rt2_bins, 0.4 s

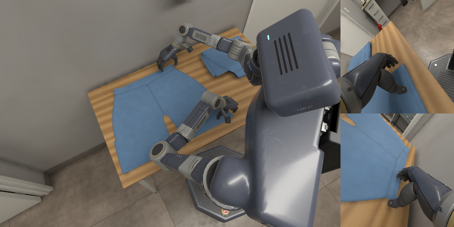R 560 -366 834, 3 5 -100, 61 79 5, 78, tips 15 0 124, 21 93 125, 4 94 125, -12 94 122, -27 95 107. L 150 -199 833, 1 1 -100, 61 79 2, 78, tips 15 0 124, 21 -93 125, 4 -93 125, -12 -94 122, -27 -95 107. Base. Camera 147 324 1794, 25 -38 -89, -90 -43 -7

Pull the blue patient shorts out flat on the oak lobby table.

0 127 128 121 127 129 128 48 128 128 128 128 128 128 128 128 128 128 128 128 128 128 128 128 128 121 128 128 128 48 128 128 128 128 128 128 128 128 128 128 128 128 128 128 128 128 128 128
